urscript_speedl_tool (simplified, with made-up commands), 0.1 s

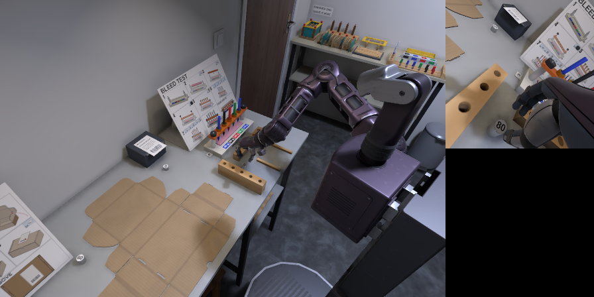R 112 772 770, 0 100 0, -83 0 56, 30, tips 12 18 105, 20 61 105, 5 60 106, -9 34 56, -18 33 50. Base. Camera 843, 2 69 73, 100 -3 0

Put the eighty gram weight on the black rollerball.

speedl(in_tool([-0.004, 0.001, 0.016, 0.00, 0.00, 0.00]), a=5)
rq_move(162)
set_thumb([0.000, 0.000, 0.000])
set_index([0.000, 0.000, 0.000])
set_middle([0.000, 0.000, 0.000])
set_ring([0.000, 0.000, 0.000])
set_little([0.000, 0.000, 0.000])
set_base([0.000, 0.000, 0.00])
